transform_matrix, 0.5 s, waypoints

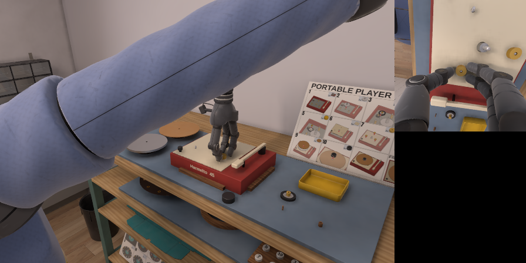R 696 -185 87, -1 1 -100, 99 11 -1, 26, tips 0 -25 176, 15 23 178, -15 23 178. Base. Camera 29 -657 506, 69 61 -39, 65 -76 -3
matrix: -0.112 0.994 -0.006 0.696 0.994 0.112 0.005 -0.185 0.006 -0.005 -1.000 0.087; gripper: 0.026; thumb: 0.000 -0.025 0.176; index: 0.015 0.023 0.178; middle: -0.015 0.023 0.178
base: 0.000 0.000 0.000

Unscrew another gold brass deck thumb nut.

matrix: -0.177 0.984 -0.008 0.697 0.984 0.177 0.006 -0.184 0.008 -0.006 -1.000 0.087; gripper: 0.016; thumb: 0.000 -0.020 0.176; index: 0.015 0.018 0.178; middle: -0.015 0.018 0.178
